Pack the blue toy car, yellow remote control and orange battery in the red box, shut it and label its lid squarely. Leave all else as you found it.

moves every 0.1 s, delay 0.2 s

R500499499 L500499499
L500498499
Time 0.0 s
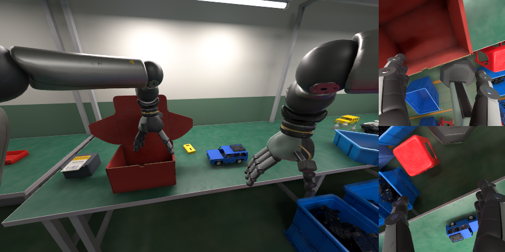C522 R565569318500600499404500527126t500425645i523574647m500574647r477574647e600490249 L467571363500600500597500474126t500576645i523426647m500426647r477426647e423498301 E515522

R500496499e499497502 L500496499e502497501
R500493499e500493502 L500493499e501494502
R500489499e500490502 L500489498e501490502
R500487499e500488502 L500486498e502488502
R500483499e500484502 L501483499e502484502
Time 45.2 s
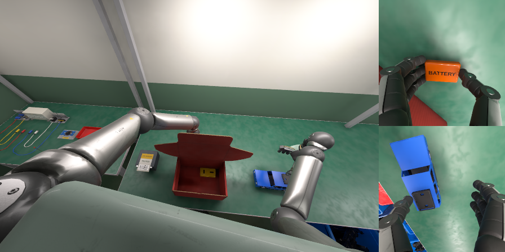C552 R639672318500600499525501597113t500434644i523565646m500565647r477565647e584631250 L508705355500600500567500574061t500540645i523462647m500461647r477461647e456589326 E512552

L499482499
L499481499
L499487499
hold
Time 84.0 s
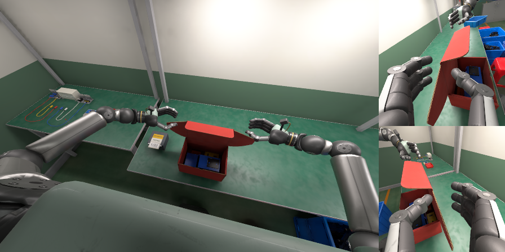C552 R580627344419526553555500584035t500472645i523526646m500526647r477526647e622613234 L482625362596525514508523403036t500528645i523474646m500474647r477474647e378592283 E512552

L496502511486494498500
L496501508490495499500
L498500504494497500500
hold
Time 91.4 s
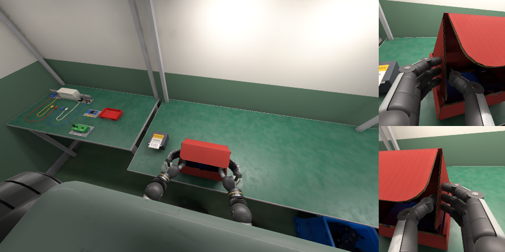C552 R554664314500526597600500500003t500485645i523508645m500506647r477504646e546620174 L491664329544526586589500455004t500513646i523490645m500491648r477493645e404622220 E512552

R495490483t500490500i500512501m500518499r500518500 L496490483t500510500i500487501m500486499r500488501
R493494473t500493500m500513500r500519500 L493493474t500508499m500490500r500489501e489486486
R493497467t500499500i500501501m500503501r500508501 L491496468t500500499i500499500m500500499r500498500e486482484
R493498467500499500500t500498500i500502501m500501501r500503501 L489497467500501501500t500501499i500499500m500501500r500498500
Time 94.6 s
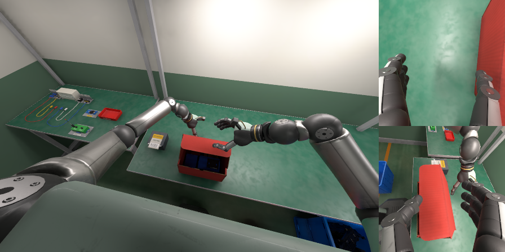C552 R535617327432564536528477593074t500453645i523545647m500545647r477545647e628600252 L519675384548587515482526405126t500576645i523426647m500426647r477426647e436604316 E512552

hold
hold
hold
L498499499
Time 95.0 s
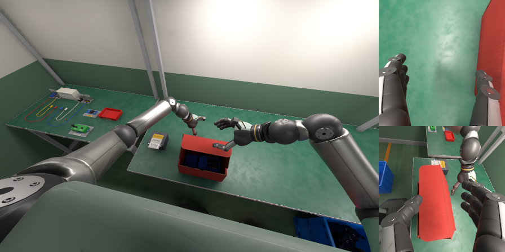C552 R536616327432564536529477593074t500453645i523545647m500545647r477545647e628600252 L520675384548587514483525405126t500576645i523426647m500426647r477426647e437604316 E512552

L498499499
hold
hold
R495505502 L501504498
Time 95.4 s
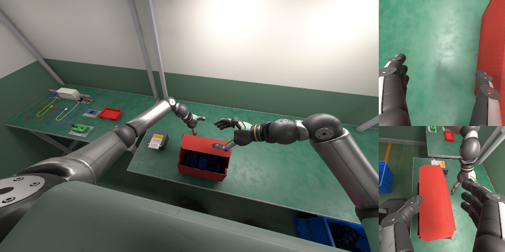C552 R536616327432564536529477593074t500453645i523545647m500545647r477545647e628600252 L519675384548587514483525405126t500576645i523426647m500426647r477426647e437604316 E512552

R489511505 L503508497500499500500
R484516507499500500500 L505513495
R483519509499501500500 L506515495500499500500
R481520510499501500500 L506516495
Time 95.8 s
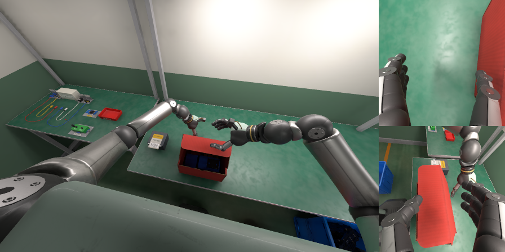C552 R532621330432564536528478593074t500453645i523545647m500545647r477545647e625603255 L521678383548587515483525405126t500576645i523426647m500426647r477426647e438606316 E512552

R482520509499501501500 L505514494500499500500
R487520506497503502500 L503510493
R493520501495505502500 L500505492
R497520497494506503500 L499500492
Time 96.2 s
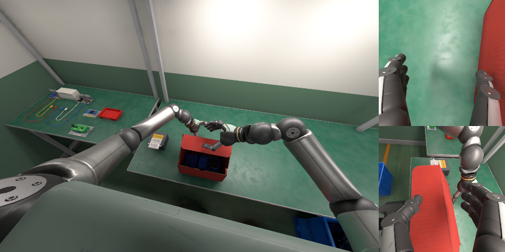C552 R525630333432564535531481593074t500453645i523545647m500545647r477545647e619608256 L523685381548587515485525404126t500576645i523426647m500426647r477426647e441608314 E512552

R500519495494506503500 L498499493
R500520492496505501500 L499499495
R499519490499504499500 Lt500501500
R498519489500503498500
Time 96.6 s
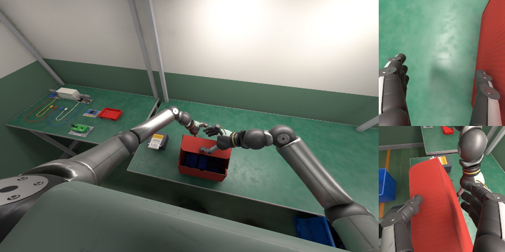C552 R524639332433565536539490592074t500453645i523545647m500545647r477545647e617612252 L523685379548587515485525404126t500575645i523426647m500426647r477426647e439609312 E512552

R498518490501502497500t500500499
R498519491502501495500
R498519493503501493500
R497520495504501492500 Lt500502499
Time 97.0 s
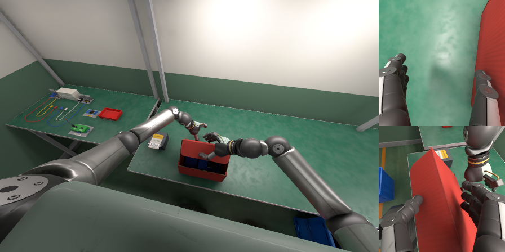C552 R524648328437568538541487590074t500453645i523545647m500545647r477545647e616615246 L523685379548587515485525404126t500575646i523426647m500426647r477426647e439609313 E512552

R498521497504501490500
R498521498503501489500
R498521500502502489500
R498522501502503489500r500498500
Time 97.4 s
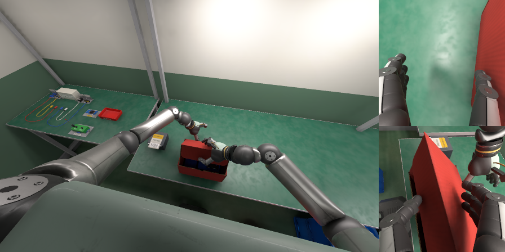C552 R523657327447574542540477589075t500452644i523545647m500545647r477547647e614618245 L523685379548587515485525404126t500575645i523426647m500426647r477426647e439609313 E512552

R498521500502502489500t500502501
R496519498502498489500r500496500 Lt500503499
R495517496502495491500t500500501i500503500m500503500r500498501 Lt500503498
R493513493498497495500t500497501i500506500m500506500r500502501
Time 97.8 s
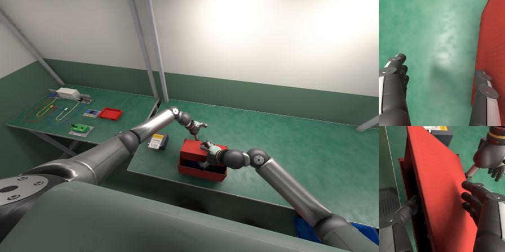C552 R523665327460580545536468588076t500451645i523545647m500545647r477548646e609621246 L523685379548587515485525404126t500575645i523426647m500426647r477426647e439609313 E512552

R492508491492501500500t500492501i500509500m500509500r500505501
R492507489487504503500t500492500r500503501
R492507487485506505500t500494500 Lt500504498
R492508487484507505500t500497499r500495501
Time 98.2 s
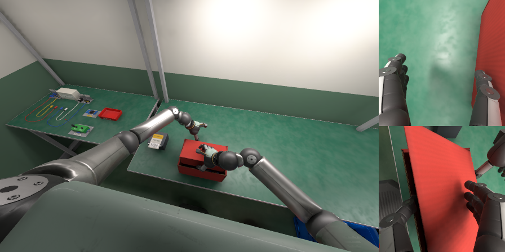C552 R520670323463585538535475590092t500443645i523553647m500553647r477560646e605623249 L523685379548587515484525404126t500574645i523426647m500426647r477426647e439609313 E512552

R493509488484506506500t500500499m500501500r500492502
R494509491487505505500t500502500r500489502
R496509494491504504500t500502500r500488502
Rr500489501 Lt500501500
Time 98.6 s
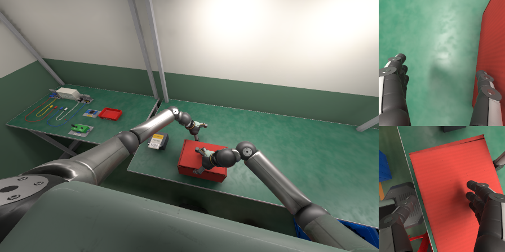C552 R518673318460588524544495590094t500442645i523554647m500554647r477560646e600624253 L523685378548587515485525404126t500577644i523426647m500426647r477426647e439609312 E512552

R499505496r500487501
R499505497497500501500r500485501
Rr500484502
Rr500483502 Lt500499501
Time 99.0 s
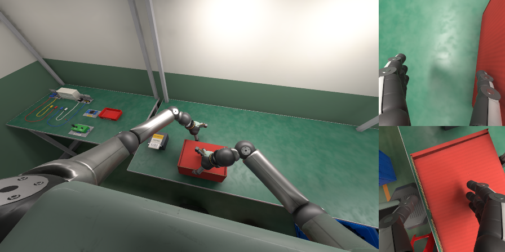C552 R517674318460589523545497589093t500443645i523554647m500554647r477562645e600624254 L523685379548587515485525404126t500578644i523426647m500426647r477426647e439609313 E512552

R499503496r500482502 L500498499
R500497496r500481502e502496505 L500492502t500498501
R500490496t500501500i500499500m500499500r500488502e507491511 L500485507t500496501i500502500m500502500r500502500
R499484498500501502500t500504500i500496500m500495500r500497501e511489511 L496482512503499499500t500493500i500505500m500505500r500506500
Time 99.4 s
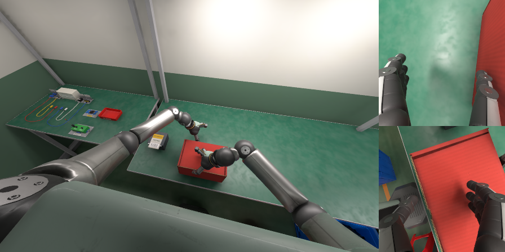C552 R517673318460589523545498589093t500443645i523554647m500554647r477553646e600623254 L523684379548587515485525404126t500577645i523426647m500426647r477426647e439609313 E512552

R499483499505503501500t500508500i500493500m500492500r500501500e511493502 L488485516507499499500t500491500i500508500m500508500r500509500
R500491496510505499500t500510500i500490500m500490500r500497500 L475494517512498498500t500490499i500509499m500510499r500510499
R502498494513506497500t500510500i500489500m500489500r500493500 L464503516516498497500t500490499i500510499m500510499r500510499
R504502493514507495500t500509500i500489500m500488500r500490500 L457510509518498497500t500492500i500510500m500510500r500510500
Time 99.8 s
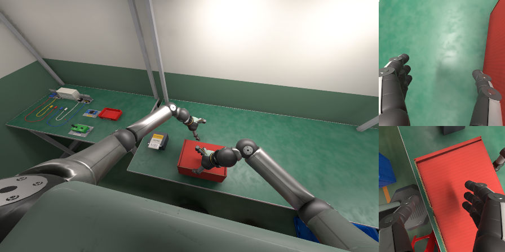C552 R517668317461587531549492587080t500449645i523548647m500547647r477548647e604621253 L517679386549584524487535407114t500567645i523435647m500435647r477435647e432608312 E512552

R505503494514508493500t500507500i500489500m500488500r500489500 L456513502519497497500t500494500i500511500m500510500r500510500
R507500496511509490500t500507500i500489500m500488500r500489500 L456515491519496497500t500494500i500511500m500511500r500511500e453510463
R508497498507510488500t500507500i500488500m500488500r500489500 L457514480518496498500t500494500i500511500m500511500r500511500
R508494502503510487500t500509500i500488500m500490500r500488500 L457513470517496498500t500492500i500511500m500511500r500511500
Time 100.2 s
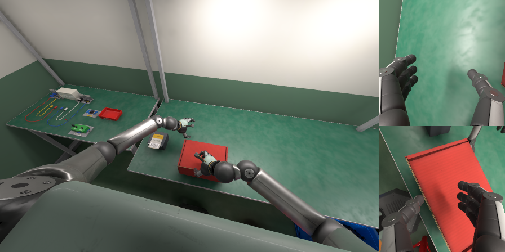C552 R520669316475583550556470577058t500458645i523535647m500533647r477536647e609623242 L499684388550572548492559420093t500559645i523448646m500448647r477448646e413613299 E512552

R509491507500510487500t500510500i500494500m500495500r500494500 L460509464515496498500t500492500i500512500m500511500r500511500
R512489513497508488500t500512500i500496500m500496500r500494500 L464506461514495500500t500491500i500512500m500512500r500512500
R517489517493507490500t500502499i500498499r500497499 L468504462512495500500t500490499i500512500m500512500r500512500
R523490523490506492500t500508498i500493498m500494498r500492498 L469504461511495500500t500490499i500512500m500512500r500512500
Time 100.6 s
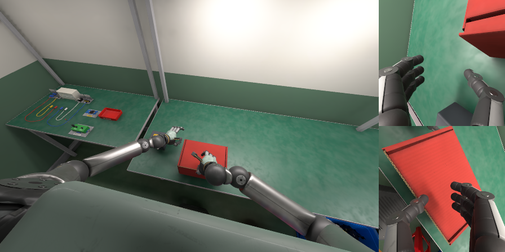C552 R525665319498585552559459570039t500468645i523525647m500525647r477526647e599628241 L482688374547558566497576435072t500551645i523462646m500461647r477461646e396614279 E512552

R529490532487504493500t500502500i500499500m500499500r500498500e428517498 L467505459512495501500t500490500i500512500m500512500r500512500e482496467
R532492538484503494500t500504500 L465504457512494502500t500490500i500510500m500511500r500511500
R532494539484502496500t500501501 L464502460512493503500t500489500i500505500m500505500r500505500
R530495537486501497500t500507499i500497499m500497499r500497499 L462501459512493504500t500489500i500504500m500504500r500504500
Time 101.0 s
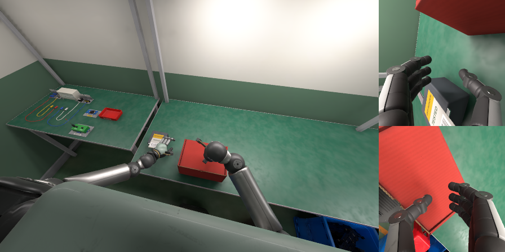C552 R537662332510594534559467573031t500472644i523522646m500522646r477522647e568637239 L467690358541547578501586448047t500540645i523475647m500475647r477475647e387612265 E512552

R525496530489501498500t500501501i500501500m500501500r500501500 L462498460512493505500t500488500i500502500
R517496518493501499500t500501500i500499500m500500499r500500499 L461496462511493505500t500497500i500501500r500501500
R508497507i500502500m500502500r500502500 L460494463511493506500t500494498i500504499m500504499r500504499
Ri500501500 L464493467510493506500t500498500i500501500m500501500r500501500e498498480
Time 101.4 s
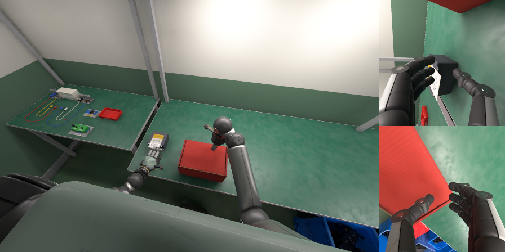C552 R547661343513598516560479577028t500475645i523522646m500522646r477522646e558633253 L450689340530536588499593463032t500528645i523479647m500479647r477479647e383610250 E512552

R500499499 L471494473508494505500t500495500r500499500
L481496483506496503500i500499500m500499500r500498500
L493498493t500497500i500501500m500501500r500501500
Lt500490497i500505499m500505498r500506499
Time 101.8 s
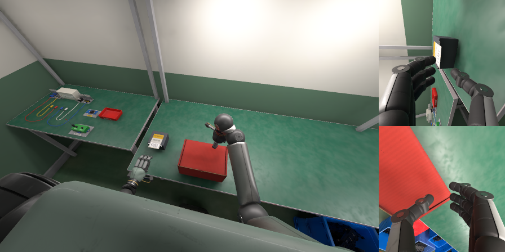C552 R547661344513598516560479577029t500475645i523522646m500523646r477523646e558633255 L437687330521526594494596474027t500525645i523480646m500480647r477479646e382608244 E512552

Lt500499500i500499500m500499500r500500501
Lr500498500
hold
Lr500498500
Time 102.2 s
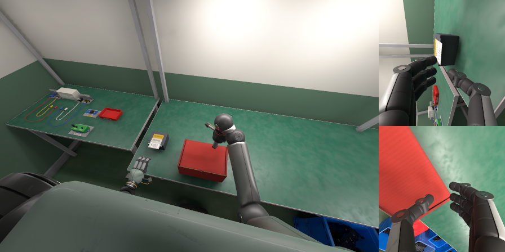C552 R547661344513598516560479577029t500475645i523522646m500523646r477523646e558633254 L437687329520526594495597475022t500521644i523480646m500481646r477481647e382609243 E512552

R501499498
hold
L502499499
R501499499
hold
L501500501
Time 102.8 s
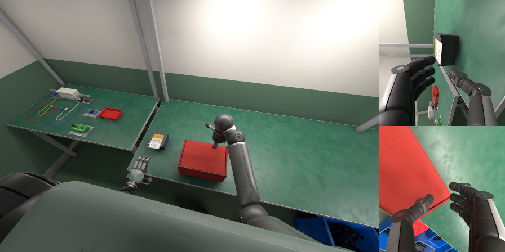C552 R547661344513598516560479577029t500475645i523522646m500523646r477523646e558633254 L437687329520526594495597475025t500522645i523479646m500479646r477479646e382609243 E512552

L502502507501499500500
L504504514503499500500
L507507521504499499500
L509508525504499499500
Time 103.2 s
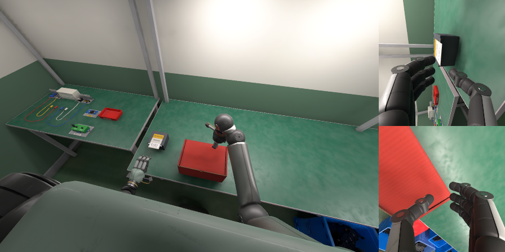C552 R547661344513598516560479577029t500475645i523522646m500523646r477523646e558633254 L437688332520525595495597476025t500522645i523479646m500479646r477479646e385611244 E512552

L508507524504498500500
L506505522503499500500
L505503518
L504501516501500500500
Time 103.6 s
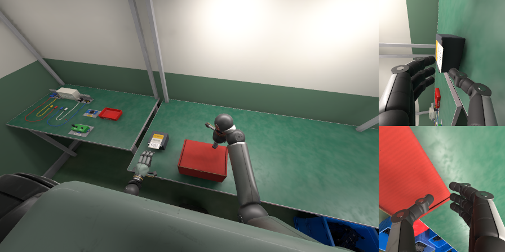C552 R547661344513598516560479577029t500475645i523522646m500523646r477523646e558633254 L440691342518518597496598482025t500522645i523479646m500479646r477479646e392619247 E512552

L503500514
L503500513t500499500i500501500m500502500r500502500
L503500511t500496500i500504500m500505500r500505500
L503499509
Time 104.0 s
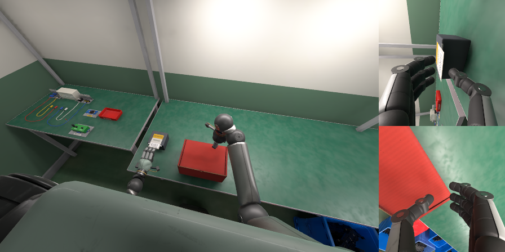C552 R547661344513598516560479577029t500475645i523522646m500523646r477523646e558633254 L442692350518517597497599483025t500522645i523479646m500479646r477479646e395621250 E512552

Lt500496500i500504500m500505500r500505500
L500499500t500496500i500504500m500505500r500505500
Lt500496500i500504500m500505500r500505500
Lt500496500i500504500m500505500r500505500
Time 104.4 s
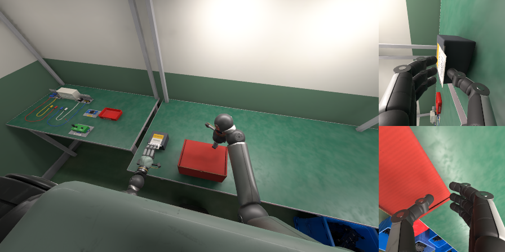C552 R547661344513598516560479577029t500475645i523522646m500523646r477523646e558633254 L442692353518517597497599483016t500519645i523483646m500485647r477484647e395621251 E512552

Lt500496500i500504500m500505500r500505500
Lt500496500i500504500m500505500r500505500
Lt500496500i500504500m500505500r500505500
Lt500496500i500505500m500505500r500505500
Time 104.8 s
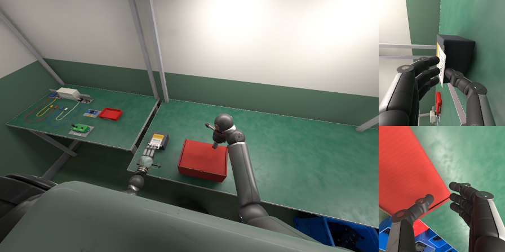C552 R547661344513598516560479577029t500475645i523522646m500523646r477523646e558633254 L442692353518517597497598483006t500514645i523488646m500490647r477490647e395621251 E512552

Lt500496500i500505500
Lt500496500i500505500
L501498499t500495500m500501499r500501499
L501493500t500498499i500500499m500503499r500503499
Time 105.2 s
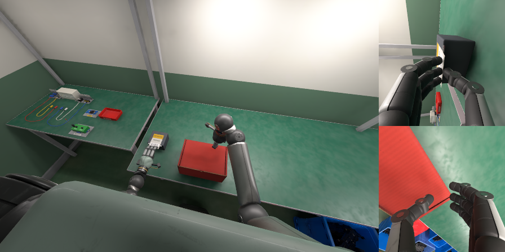C552 R547661344513598516560479577029t500475645i523522646m500523646r477523646e558633254 L442692353518517597497598483000t500511645i523493647m500494647r477494647e395621251 E512552

L501487500t500495497i500502499m500505498r500505498e491493504
L501481500t500491495i500504498m500508497r500507497
L501476499t500490495i500504498
L501469498
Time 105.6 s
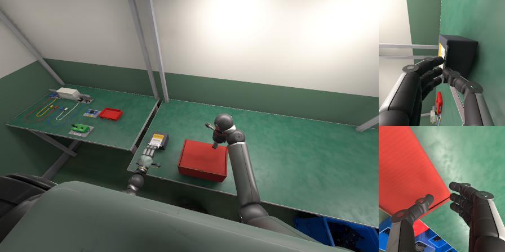C552 R547661344513598516560479577029t500475645i523522646m500523646r477523646e558633254 L442688353518517597497598483000t500510645i523495646m500495647r477496646e392618252 E512552

L500464499i500502499m500508496
L501460500500500500500m500509496r500501500
L506461500
L520464501498500500500e491489508
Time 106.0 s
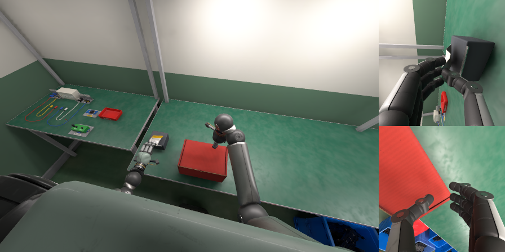C552 R547661344513598516560479577029t500475645i523522646m500523646r477523646e558633254 L442675353518518597496598483000t500508644i523498644m500495647r477499645e383610252 E512552

L535469502496501501500
L546478502496501501500
L552486501497501500500
L554489500497501500500
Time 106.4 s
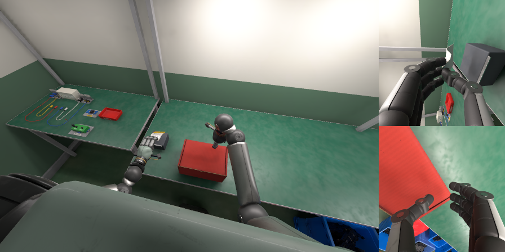C552 R547661344513598516560479577029t500475645i523522646m500523646r477523646e558633254 L453660354518522596496598479000t500508644i523499644m500495647r477499645e383610255 E512552

L553490500496502501500e532527506
L554491499496502501500e535526508
L553492497496502501500e539526506
L553492494497502500500e543525502
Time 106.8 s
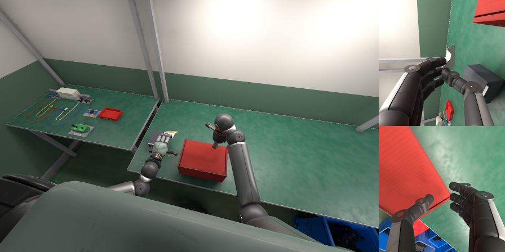C552 R547661344513598516560479577029t500475645i523522646m500523646r477523646e558633254 L476656355520527594494596473000t500508644i523499644m500495647r477499645e397622257 E512552

L553493489497502500500e545523500
L551493484497501501500e547521496
L548494478497501501500e547518492
L542498470e542514485
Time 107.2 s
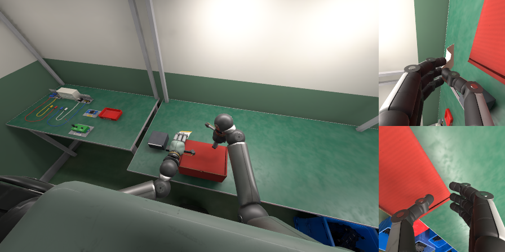C552 R547661344513598516560479577029t500475645i523522646m500523646r477523646e558633254 L499653351522532592493595469000t500508644i523499644m500495647r477499645e417632256 E512552

L536502462499500500500e537510478
L531504456500499500500e533507473
L526504455e530504463
L520503461500499500500e526500460
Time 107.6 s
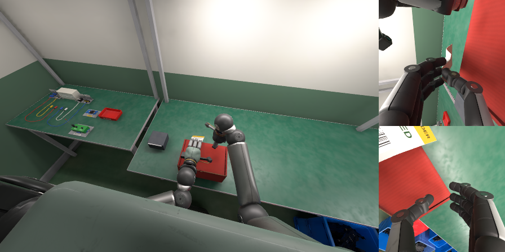C552 R547661344513598516560479577029t500475645i523522646m500523646r477523646e557633254 L516653338522535591492594466000t500508644i523499644m500495647r477499645e433637247 E512552

L514502469500498500500e521497464
L507501483e512498480
L502500495e504499494
hold
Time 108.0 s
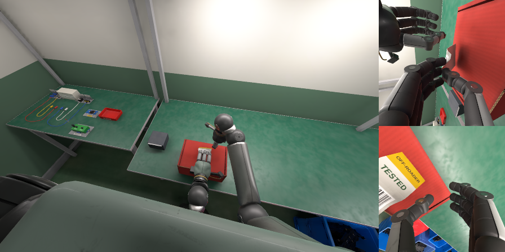C552 R547661344513598517560479577029t500475645i523522646m500523646r477523646e557633255 L524655323519535592493594466000t500508644i523499644m500495647r477499645e441637233 E512552

hold
hold
hold
hold
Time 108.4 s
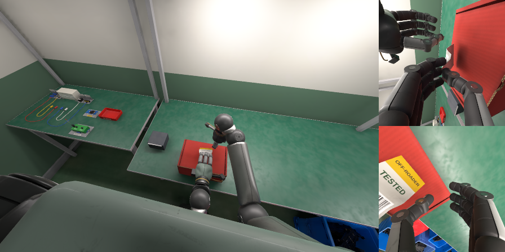C552 R547661344513598516560479577029t500475645i523522646m500523646r477523646e558633254 L524655323519535592493594466000t500508644i523499644m500495647r477499645e442637233 E512552

L499499499
hold
Lt500493497m500510495
hold
